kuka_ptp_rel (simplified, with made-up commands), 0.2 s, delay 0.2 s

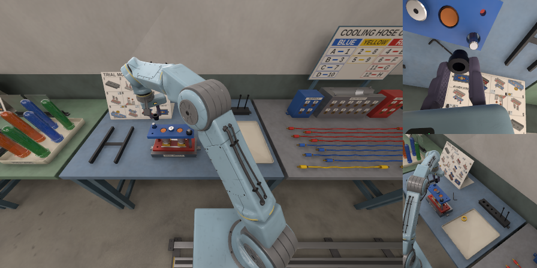R joints -38 39 11 62 -36 95 -12, 506 413 222, 1 0 -100, -50 86 0, 29. Torso joints 430. Base. Head 0 47. Camera 19 185 617, 68 0 -73, 0 -100 0

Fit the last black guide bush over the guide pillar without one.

PTP_REL {A1 -0.11, A2 0.10, A3 0.00, A4 -0.07, A5 -0.02, A6 -0.01, A7 0.11}
GRIP(0.2)
